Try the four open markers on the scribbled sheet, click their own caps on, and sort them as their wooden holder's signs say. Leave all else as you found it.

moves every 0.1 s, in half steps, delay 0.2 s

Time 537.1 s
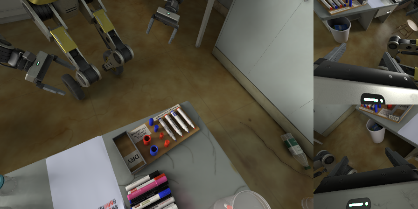C557 R419632361576565501492511401110e326586410 L508629432461559429408484536110e470600513

hold
B504500500
B515500500
B530500500
B544500499
B554500499
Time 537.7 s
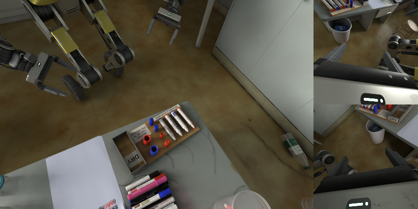C557 R423631357576565500492510401110e330586406 L512629428462559429408484536110e475600509

B559500499
B560500499
B557500499
B550500499
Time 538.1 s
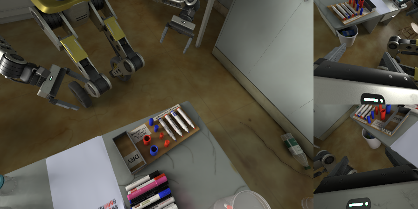C557 R441631340576565500491510401110e347586390 L529629411461559429408484537110e492600492

B539500499
B525500500
hold
hold
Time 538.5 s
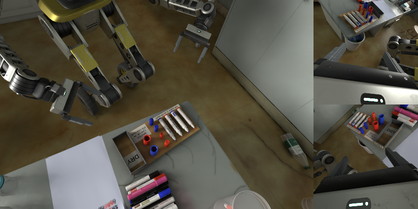C557 R453632328576565500491511401110e360586378 L542629398461559429409484537110e505600479

hold
hold
hold
hold
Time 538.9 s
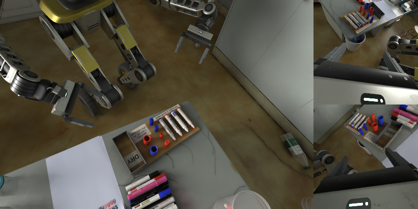C557 R453631328576565500491510401110e360586378 L542629398461559429408484537110e505600480

R500504500 L500504500
R500518500e500518500 L500518500e500518500
R500534500e500536500 L500534500e500536500
R500546500e500546500 L500546500e500546500
R500552500e503546500 L500552500e499544499
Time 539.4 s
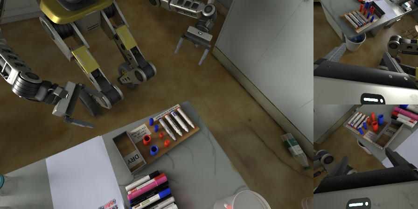C557 R453636328576565500491511401110e360590378 L542633398461559429408484537110e505604480

R500552500e503544500 L500552500e499542499
R500544500e500542500 L500544500e500542500
R500532500e497540500 L500532500e501542501
R500518500e496528498 L500518500e503530503
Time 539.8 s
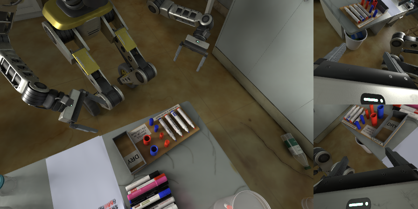C557 R453647328576565500491510401110e360599378 L542645398461559429408484537110e505613479

Le501512501
hold
hold
hold
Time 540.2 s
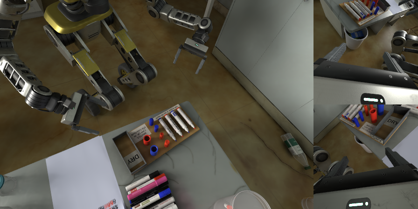C557 R453648328576565500491510401110e360603377 L542646398461559429408484537110e505617480

hold
L500500500 E488505
E461517
E428531
E402543
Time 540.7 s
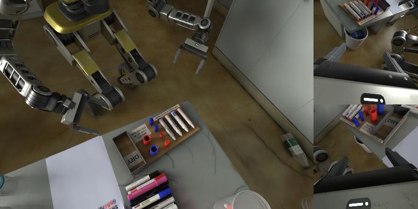C557 R453648328576565500491510401110e360603377 L542646398461559429408484537110e505617480

E394546
E407541
E438527
hold
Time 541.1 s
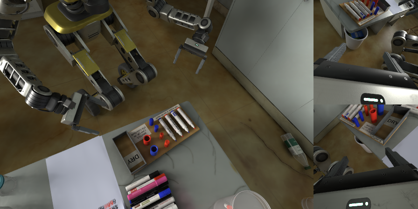C557 R453648328576565500491510401110e360603377 L542646398461559429408484537110e505617480

hold
hold
hold
hold
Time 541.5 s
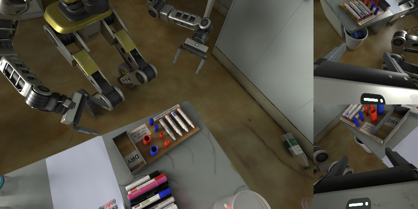C557 R453648328576565500491510401110e360603377 L542646398461559429408484537110e505617480

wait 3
R503500503498496499500
R509502506494490500500
R516502510487484501500e509510496
R521504514485480500500e515514498
R526504517482474499500e516514494
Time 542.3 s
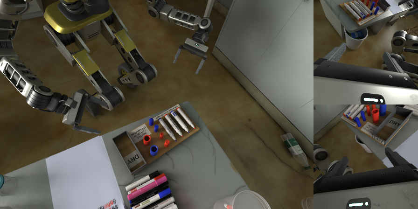C557 R455649329576565502498506400110e361604377 L542646398461559429408484537110e505617480

R528504520477468500500e517514490
R533504525473464499500e520516487
R538504529469460498500e521518485
R542504530466454497500e526520482
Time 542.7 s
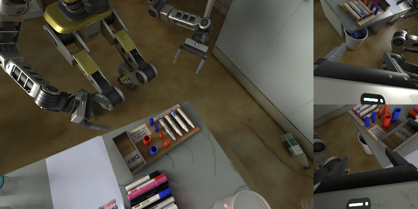C557 R461649333575566508520490403110e364607375 L542646398461559429408484537110e505617480

R543502532462448496500e530520479
R544502535460444495500e533520478
R544502535456440494500e535520476
R546500535452436493500e538522475
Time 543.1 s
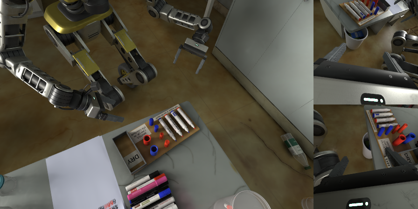C557 R471650341571568519556461427110e370611371 L542646398461559429408484537110e505617480

R546498537449432490500e539520471
R546498537445428489500e541518470
R544498537443424489500e544516468
R542496536442420486500e546514469
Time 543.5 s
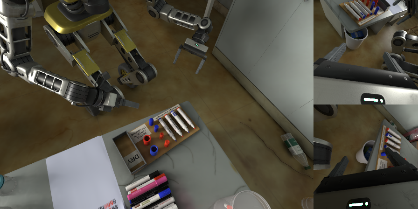C557 R480650348565571526576440475110e379615365 L542646398461559429408484537110e505617480

R539496533440418486500e546512467
R536496528437416487500e549510465
R534494526437414487500e551508464
R532494521437414487500e551504464
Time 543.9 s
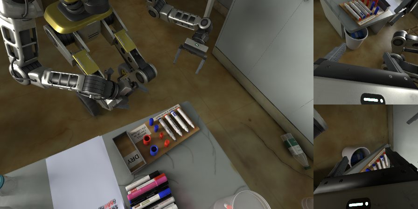C557 R489649355556578529563438547110e389618358 L542646398461559429408484537110e505617480

R529494516437412489500e551500464
R525494513437410489500e551498464
R523492508436410491500e549494464
R520492501438412494500e549492464
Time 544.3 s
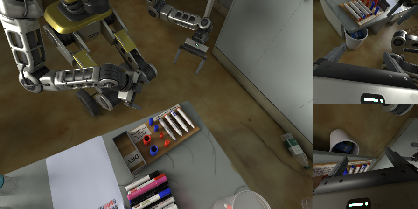C557 R495648359544587522501475597110e400618350 L542646398461559429408484537110e505617480

R520490495436414497500e549488465
R519490493438416500500e548486467
R518488488439418502500e546484467
R515488483443422505500e544484468
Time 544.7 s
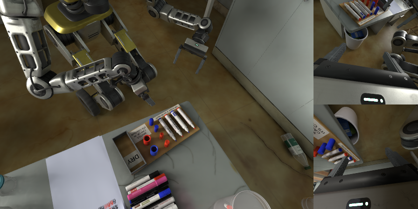C557 R499646358538592507449514585110e410616342 L542646398461559429408484537110e505617480

R513486481444426508500e541482472
R513484481445430510500e538480473
R512482478447434513500e536478474
R511482476449438513500e533480476
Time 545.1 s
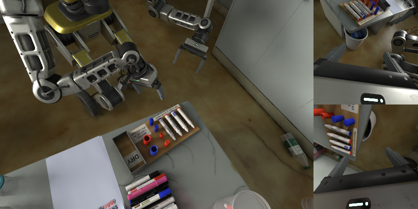C557 R503643354534593485411536526110e419612336 L542646398461559429408484537110e505617480

R511482476453444514500e531480477
R508482477457450515500e528480481
R508480477460456516500e526480482
R508482479463462515500e523482485
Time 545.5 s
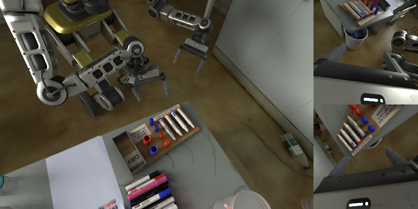C557 R504639350533589469406529482110e426608331 L542646398461559429408484537110e505617480

R507482481467466514500e520484487
R504484485472472513500e515486490
R504486486476478512500e513488491
R503490488481482509500e510488492
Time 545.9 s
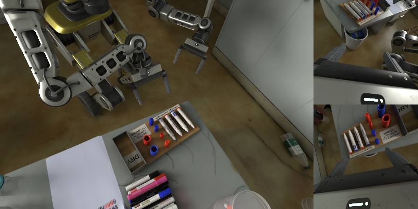C557 R506635345534583455413509452110e430604328 L542646398461559429408484537110e505617480

R503492490486486507500e508492494
R502496494491492504500
R501498498
hold
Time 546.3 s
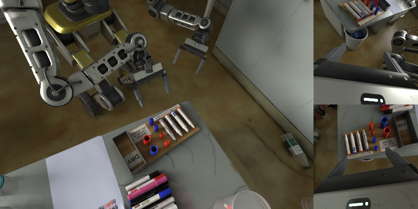C557 R506634343534580450417500444110e432602327 L542646398461559429408484537110e505617480

R500498500500500500500
hold
R500500500
R503504497500500500489
R508510488
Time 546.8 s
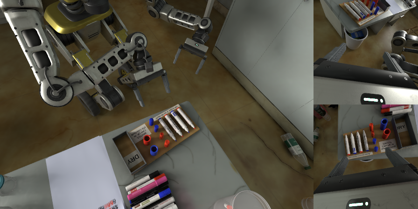C557 R506633343534579450417500444110e432602327 L542646398461559429408484537110e505617480

R517520474500500500462
R528532458
R535540447500500500466
R538542444
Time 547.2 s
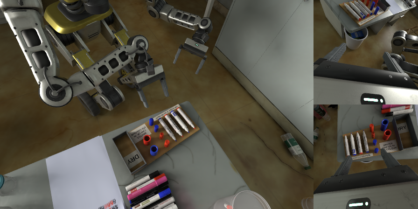C557 R509636340534579450417500444068e431601326 L542646398461559429408484537110e505617480

R534538449500500500486
R526526466
R513514481
R506506493
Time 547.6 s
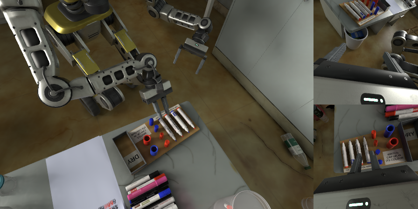C557 R516645328534580450417500444025e433600325 L542646398461559429408484537110e505617480

R501502498
hold
hold
hold
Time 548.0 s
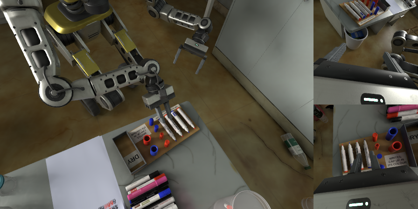C557 R517646327534579450417500444025e433600325 L542646398461559429408484537110e505617480

R500500500
hold
R503510497
R506522491
R510540484
R516554479
R513556481
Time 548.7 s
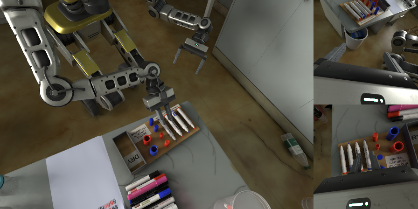C557 R519652324534580450417500444025e433601326 L542646398461559429408484537110e505617480

R510546486
R506532491
R503522495
R503510497
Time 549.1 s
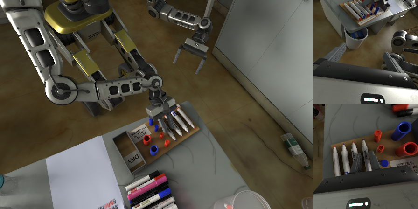C557 R521661322534580450417500444025e435602329 L542646398461559429408484537110e505617480

hold
hold
R500502500500500500476
hold
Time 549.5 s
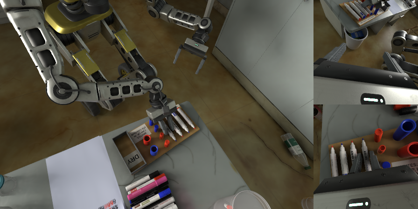C557 R522662321534580450417500444024e435603329 L542646398461559429408484537110e505617480

hold
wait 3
R500484500
R498464499502500501500
R489432495504502501500
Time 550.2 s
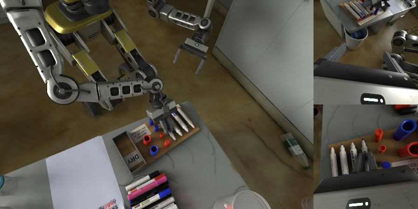C557 R521662321534580450417500444015e435602329 L542646398461559429408484537110e505617480

R473418486505502503500
R444428477511506507500
R416454465518508509500
R402472457522510510500
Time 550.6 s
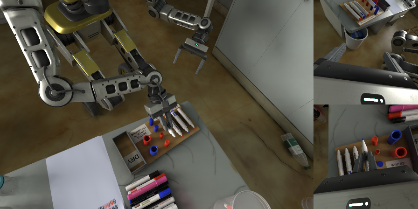C557 R517648320532582452417501445015e430598322 L542646398461559429408484537110e505617480

R399482452524512513500
R399488450525512513500
R400492448525512513500
R401496444525512513500
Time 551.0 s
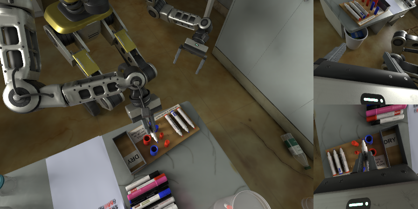C557 R497642311522591464413502451015e412592314 L542646398461559429408484537110e505617480

R402498442525512513500
R404500443525512513500
R404500443525512513500
R405502443525512513500
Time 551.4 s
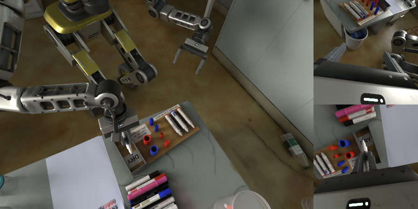C557 R476641299512597480409503460015e396583310 L542646398461559429408484537110e505617480

R407508444524510513500
R423536454520508510500
R442562468514508508500
R469564483
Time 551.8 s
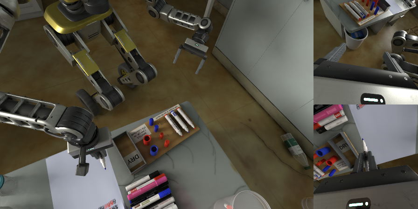C557 R456642287502600498405501467015e387578310 L542646398461559429408484537110e505617480

R489548493501502502500
R498526499500500500500
hold
hold
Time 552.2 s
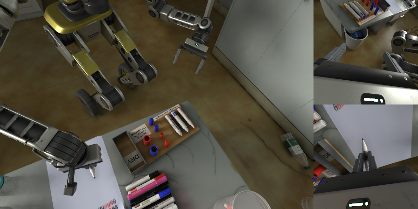C557 R451654284499600503404500470015e388581311 L542646398461559429408484537110e505617480

hold
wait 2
L499500498499504498500
L498502493498508493500
L497502489495510488500
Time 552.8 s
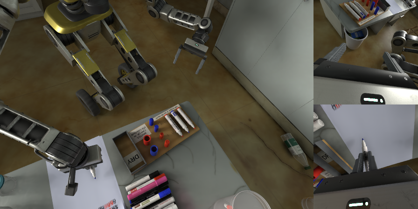C557 R451654284499600503405500470015e387581311 L542646398461559429409485538110e505617479

L495502486494514484500
L493502481493518481500
L491502479489522478500e502504484
L490502477488524474500e501504482
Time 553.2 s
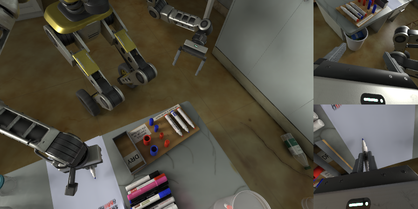C557 R451654284499600503405500470015e387581311 L541646395460560431412496547110e506617478

L488504474487528470500e505504483
R500500500 L487502470486532467500e509504482
L486502467485536465500e510504480
L485502465481540462500e510502480
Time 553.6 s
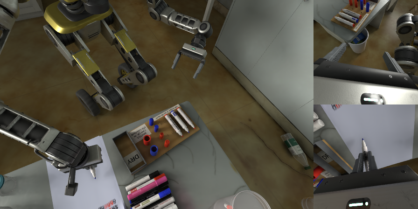C557 R451654284499600503405500470015e388581311 L539647390459562433425519564110e507618474

L483502462480542457500e510502478
L483502462479546455500e511502476
L482500460478550453500e513502475
L482500458476552450500e514502473
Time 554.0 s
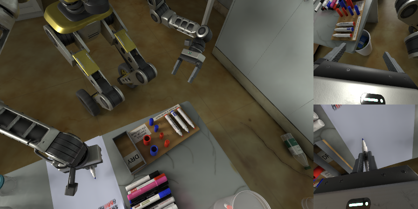C557 R451654284499600503405500470015e388580311 L535648381459566438464551578110e510618470

L480498457477556448500e514500471
L478496457475560448500e515500469
L479496455473562445500e515498469
L479496455472564443500e515498469
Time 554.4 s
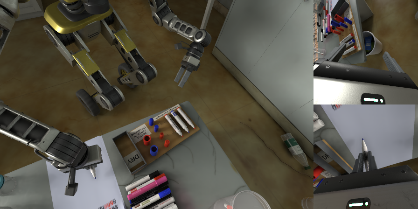C557 R451654284499600503405500470015e388580311 L531647373459571442513567573110e513619463

L479494455472566441500e515496469
L479492455472570441500e515496467
L478492457472572441500e515496467
L478492457473574439500e515494467
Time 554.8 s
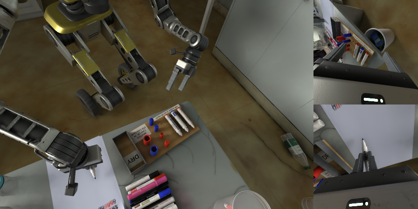C557 R451654284499600503405500470015e388580311 L526646363464576446570560539110e516618456

L478490457473574439500e515492467
L478488457475576439500e515492467
L480488459475576437500e515492467
L481488462475576437500e515490469
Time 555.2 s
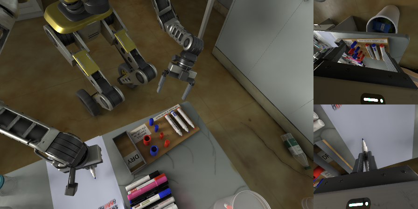C557 R451654284499600503405500470015e388580311 L522644354470581449595524483110e519616449

L481486464477576438500e513488468
L481486464481576439500e513488468
L481484464481576439500e513486468
L484486467483576440500e512486470
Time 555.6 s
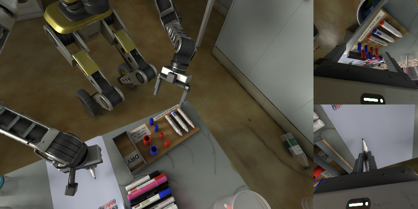C557 R451654284499600503405500470015e388580311 L517641345481585450564472429110e522614442

L486486469485572440500e512486472
L485486471486570443500e512488472
L483484473488568443500e511486474
L484484473490566445500e511486474
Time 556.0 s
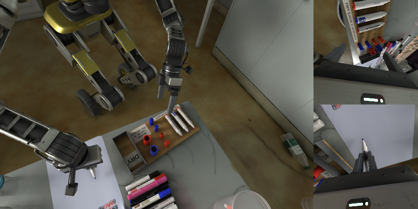C557 R451654284499600503405500470015e388580311 L514638339490585448511449414110e525611436

L486484475491562448500e511486476
L489486478493558448500e508486479
L489486480495556451500e508486479
L489488480496552453500e507488481
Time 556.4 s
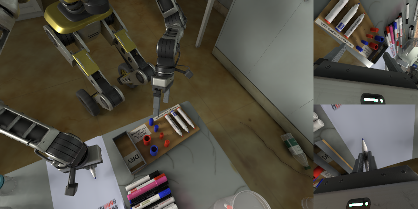C557 R451654284499600503405500470015e388580311 L511635334499584446453452426110e527608431

L490490483497546458500e507488483
L492488485496542462500e506488485
L493490486497538464500e506490487
L491492487499534467500e506492487
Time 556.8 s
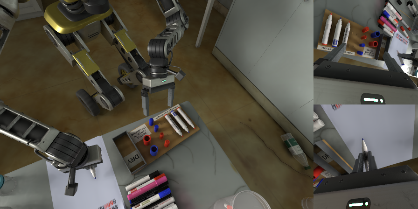C557 R451654284499600503405500470015e388580311 L509632330507581442415474454110e528605428

L492492490500530471500e503492488
L494492492500526475500e504492493
L496494493499520481500e504494493
L497496495500516485500
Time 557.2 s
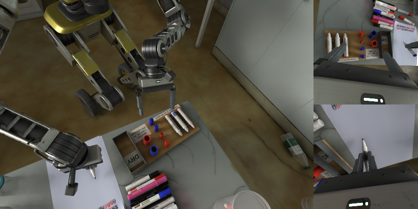C557 R451654284499600503405500470015e388580311 L507631327511579440404493473110e529604425

L499498498501512490500
L499498498500506494500
hold
hold
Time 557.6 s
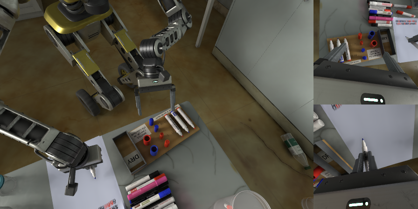C557 R451654284499600503405500470015e387581311 L507630327512578439402500480110e530602424

L500500500500500500500
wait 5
R500512500 L500514500500500500460
R498522499 L501530498500500500460
R498522499 L501544498500500500460e485514508
R498512499 L501550498500500500460e483516510
